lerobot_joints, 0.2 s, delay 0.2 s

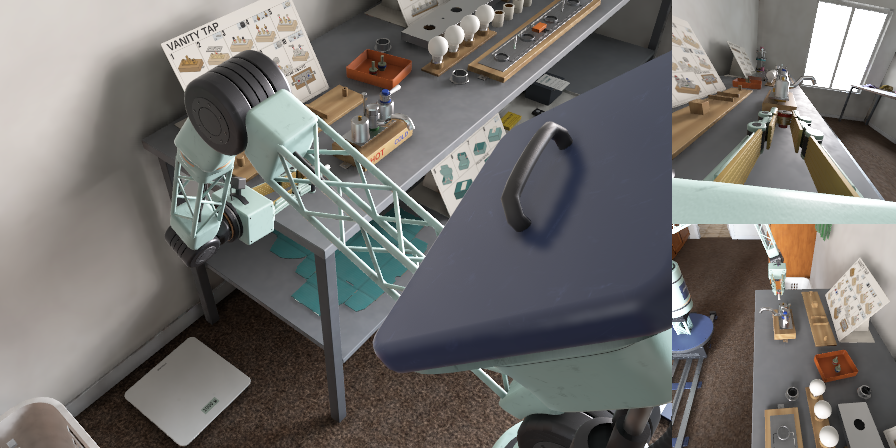R joints -2 61 96 -84 84 -23, 835 -305 864, -2 -99 -13, -100 2 0, 27. Torso joints 17. Base. Camera -39 521 1842, 50 -52 -69, -75 -66 -5
{"j1.pos": -2.1, "j2.pos": 60.7, "j3.pos": 96.3, "j4.pos": -83.9, "j5.pos": 84.5, "j6.pos": -23.2, "grip.pos": 15, "t1.pos": 17.1, "forward.pos": 0.0, "left.pos": 0.0, "turn_left.pos": 0.0}

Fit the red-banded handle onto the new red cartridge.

{"j1.pos": -2.1, "j2.pos": 59.9, "j3.pos": 96.5, "j4.pos": -83.9, "j5.pos": 84.8, "j6.pos": -20.8, "grip.pos": 12, "t1.pos": 17.0, "forward.pos": 0.0, "left.pos": 0.0, "turn_left.pos": 0.0}
